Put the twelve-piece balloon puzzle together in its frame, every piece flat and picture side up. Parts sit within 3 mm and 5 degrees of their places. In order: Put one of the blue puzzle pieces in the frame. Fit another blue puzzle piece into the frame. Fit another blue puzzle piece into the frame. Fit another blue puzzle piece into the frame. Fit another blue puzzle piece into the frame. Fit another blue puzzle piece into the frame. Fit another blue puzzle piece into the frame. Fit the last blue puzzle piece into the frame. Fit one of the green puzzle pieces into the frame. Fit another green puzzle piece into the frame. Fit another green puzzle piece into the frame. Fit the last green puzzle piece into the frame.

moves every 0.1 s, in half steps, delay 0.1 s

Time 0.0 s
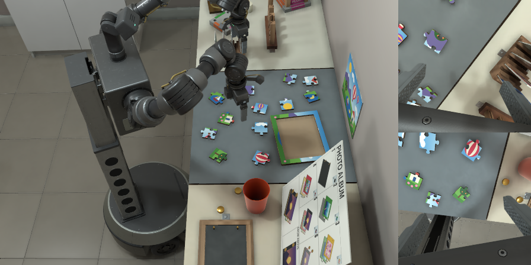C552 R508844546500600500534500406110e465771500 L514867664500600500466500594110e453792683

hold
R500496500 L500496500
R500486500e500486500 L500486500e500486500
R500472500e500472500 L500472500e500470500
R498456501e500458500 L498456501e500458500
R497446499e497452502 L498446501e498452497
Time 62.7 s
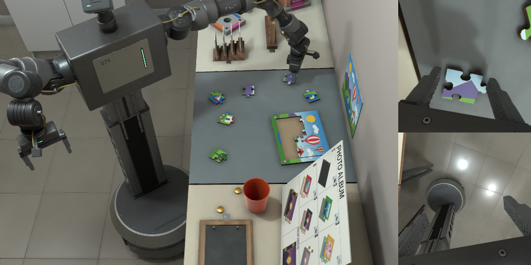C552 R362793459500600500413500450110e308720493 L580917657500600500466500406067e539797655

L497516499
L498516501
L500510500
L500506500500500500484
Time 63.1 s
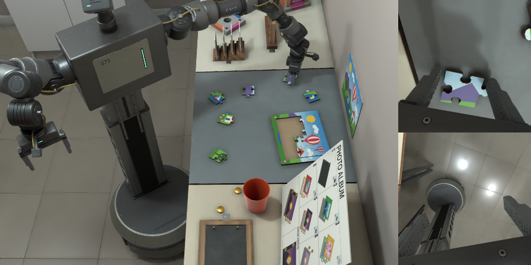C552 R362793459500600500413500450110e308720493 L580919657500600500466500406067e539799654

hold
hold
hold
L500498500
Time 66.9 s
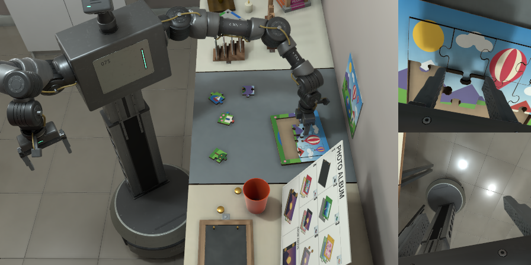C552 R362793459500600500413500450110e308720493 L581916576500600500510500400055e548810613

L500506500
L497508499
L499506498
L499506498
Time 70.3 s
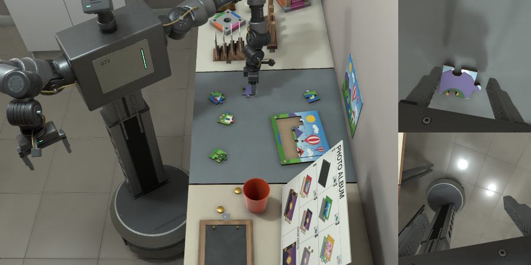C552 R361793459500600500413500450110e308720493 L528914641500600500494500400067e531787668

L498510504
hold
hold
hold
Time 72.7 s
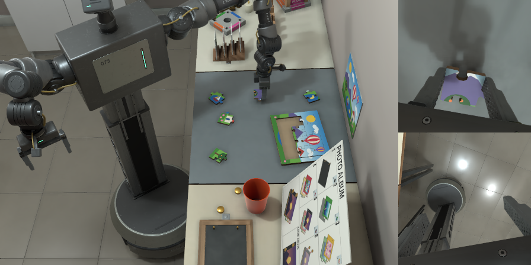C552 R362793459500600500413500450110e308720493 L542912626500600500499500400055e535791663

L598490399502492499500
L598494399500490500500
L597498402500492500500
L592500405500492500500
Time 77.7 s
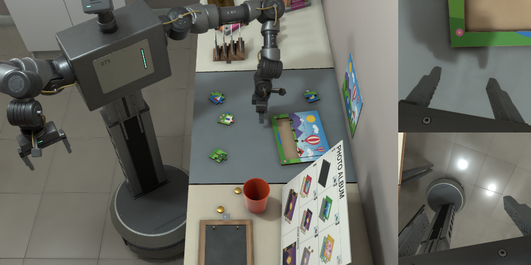C552 R362793459500600500413500450110e308720493 L533912594501600500482501402067e544803641

L371506511501522502500
L379508511501522502500e506536459
L396510508501518502500
L417512506500516500500
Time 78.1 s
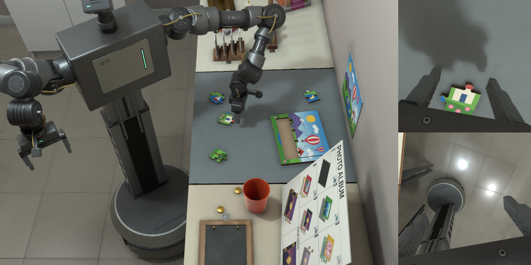C552 R362793459500600500413500450110e308720493 L509913596500600501468501405067e545809636

L445514504500510500500
L469514504
L488512501
L498510501
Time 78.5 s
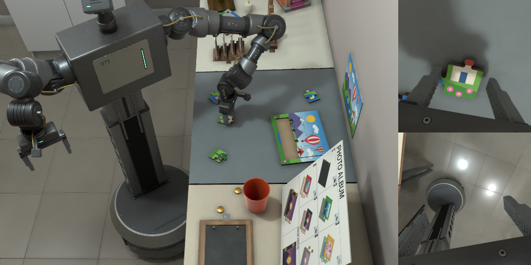C552 R362793459500600500413500450110e308720493 L499915597500600501463501407067e545816629

L500506500
hold
hold
hold
L500504500498502501500
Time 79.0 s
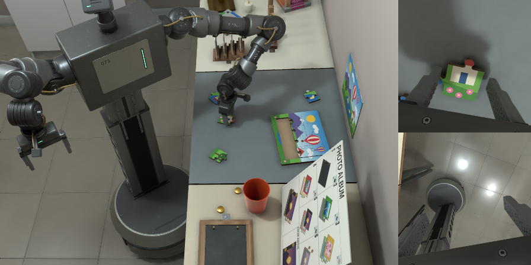C552 R362793459500600500413500450110e308720493 L499916597500600501463501407067e544817629

L500510500
L500516500
L500516500
L499512498
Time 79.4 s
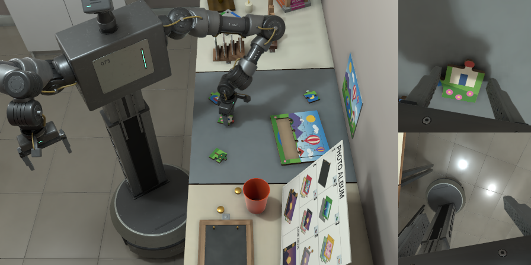C552 R362793459500600500413500450110e308720493 L499918597500600500462500407067e544817630

L499506498500500500484
hold
hold
hold
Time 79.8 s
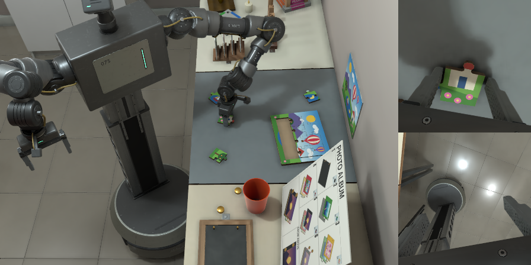C552 R362793459500600500413500450110e308720493 L499920597500600500462500407056e544818629

L501498502
L501492502500500500493
L502486499500500500504
L505482497500498500500
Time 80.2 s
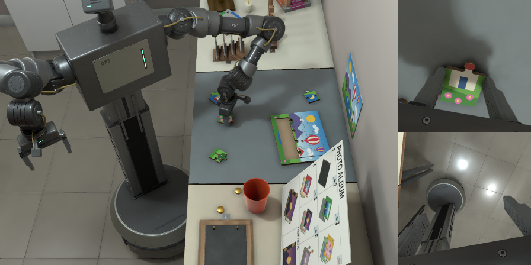C552 R362793459500600500413500450110e308720493 L499919597500600500462500407055e544818630

L512480489
L532480476500494500500
L553482461500490500500
L580482443500484500500
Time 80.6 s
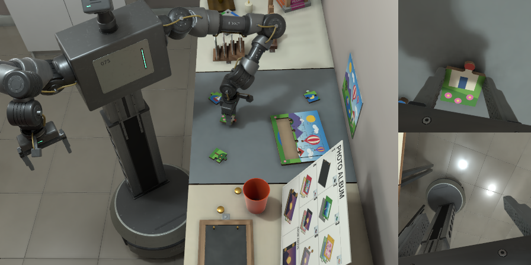C552 R362793459500600500413500450110e308720493 L504915593500600500466500406055e545814630

L597482429500480500500
L610484420500478500500e511474470
L613488417500478500500
L613490417502478499500
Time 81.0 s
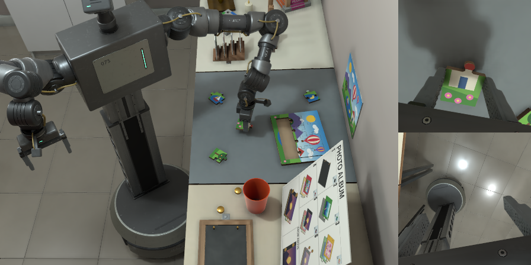C552 R362793459500600500413500450110e308720493 L524912578499600500479500402055e547809625

L610490417502478499500
L613494417499478498500
L611496419499478498500
L610500420499478498500
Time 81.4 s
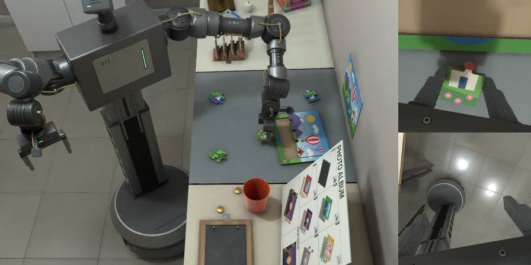C552 R362793459500600500413500450110e308720493 L543911564499600500492500400055e548809617

L607502422499478498500
L592506432499482498500e493508415
L574510445501486497500
L547514465501492497500
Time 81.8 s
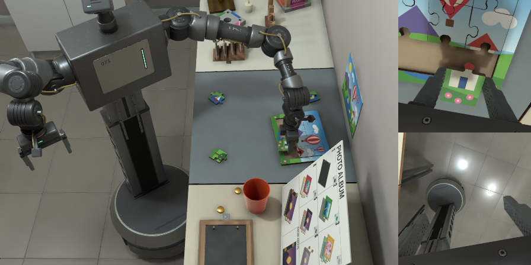C552 R362793459500600500413500450110e308720493 L564911548499600500507500400055e546811598

L526518485501494497500
L511516498
L503512501500500500500
L500508500
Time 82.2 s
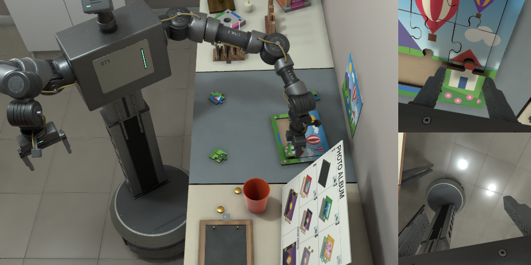C552 R362793459500600500413500450110e308720493 L568914546500600500509500400055e545813594

L499506498
hold
hold
hold
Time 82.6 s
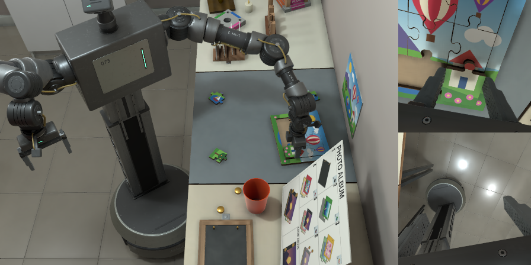C552 R362793459500600500413500450110e308720493 L568915546500600500509500400055e545814593

hold
hold
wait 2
L501502502500498500500
hold
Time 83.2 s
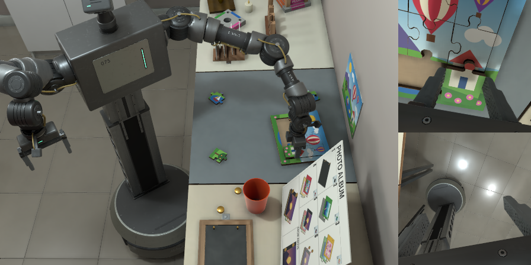C552 R362793459500600500413500450110e308720493 L568915546500600500509500400055e545814593

L501506502499498498500
L500506500
L500510500
L500510500
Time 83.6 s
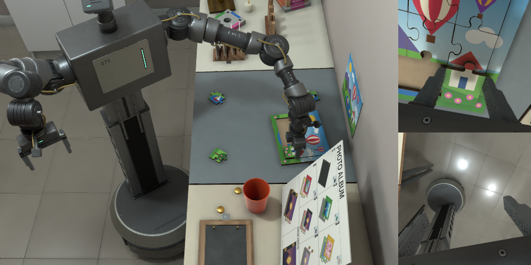C552 R362793459500600500413500450110e308720493 L568916546500600499510499401055e545815593

L500510500
L499508498
hold
hold
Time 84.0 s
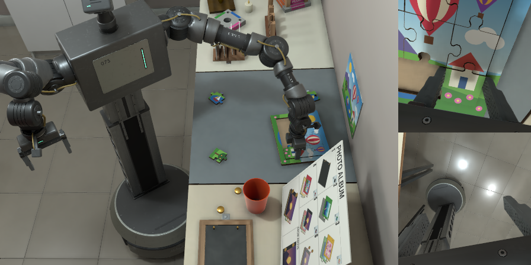C552 R362793459500600500413500450110e308720493 L568918546500600499510499400055e544816593

hold
L500500500500500500510
L500500500500500500506
hold
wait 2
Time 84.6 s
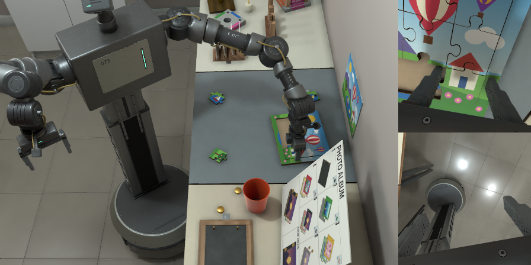C552 R362793459500600500413500450110e308720493 L568918546500600499510499400063e544816592

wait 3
L500494500
L499488503
L502482506
L503482515500498500506
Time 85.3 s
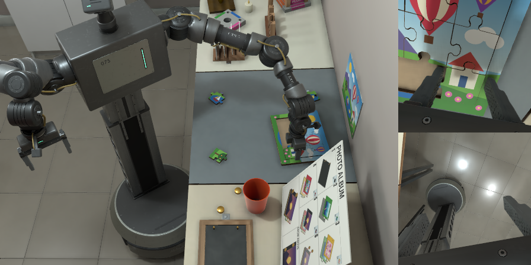C552 R362793459500600500413500450110e308720493 L568917546500600499510499401061e545815593

L512482538500496500500
L519484562501494502500
L527486593501492502500
L533488611500490500500
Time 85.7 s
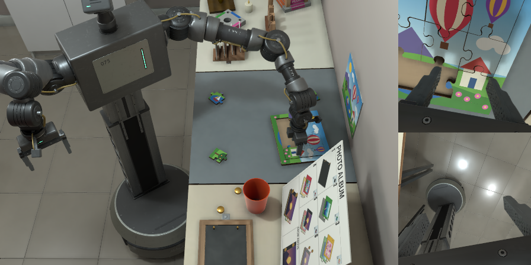C552 R362793459500600500413500450110e308720493 L570914554500600500513500401067e547812603

L536490626500488500500
L537492628500488500500
L539494631500488500500
L538496629500490500500
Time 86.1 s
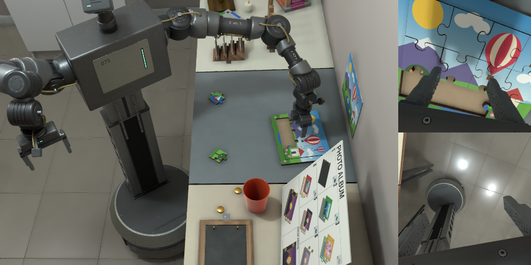C552 R362793459500600500413500450110e308720493 L576912575500600500520500402067e548809618

L538500629500488500500
L538502629501488502500
L538504626500488500500
L537506620500490500500
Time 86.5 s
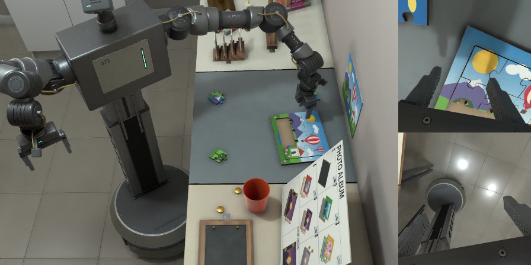C552 R362793459500600500413500450110e308720493 L585912604500600500528500404067e546805635

L531510605500492500500
L523512583500494500500
L515514553500494500500
L508514529
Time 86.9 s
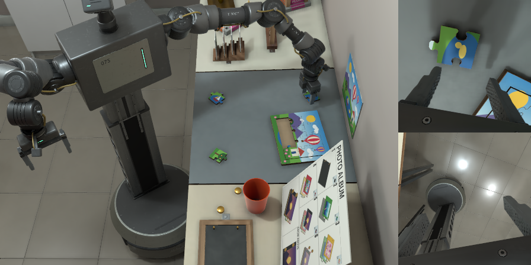C552 R362793459500600500413500450110e308720493 L590914621499600500533500405067e544806639

L504512509
L502510503
hold
hold
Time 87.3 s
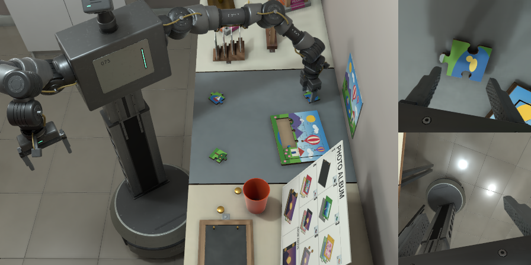C552 R362793459500600500413500450110e308720493 L591916625499600500534500406067e544807638

hold
L497504499502500499500
L499510498
L499516498
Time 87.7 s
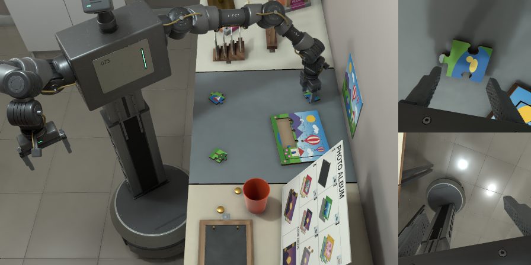C552 R362793459500600500413500450110e308720493 L591917625500600500534500406067e544808638

L500516500
L500512500
L500506500500500500484
hold
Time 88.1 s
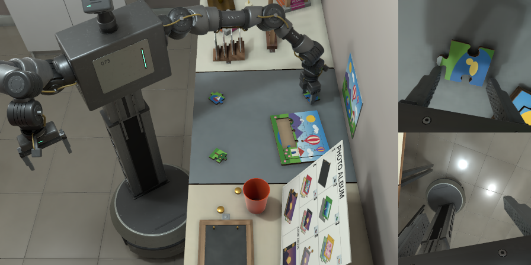C552 R362793459500600500413500450110e308720493 L591920625500600500534500406067e544810637

hold
hold
L500498500
L500492500500500500493
L500486500500502500504
